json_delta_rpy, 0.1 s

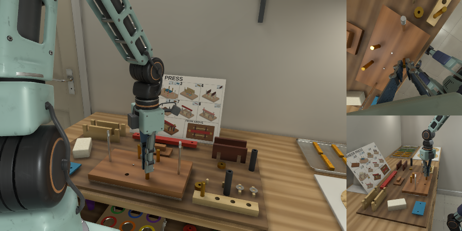R 380 -42 92, 0 0 -100, -71 -70 0, 10. Base. Camera -159 -254 466, 91 23 -35, 26 -97 3

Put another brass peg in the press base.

{"arm": {"position": {"x": -0.1, "y": 0.0, "z": -2.7}, "grip": 0.00}}
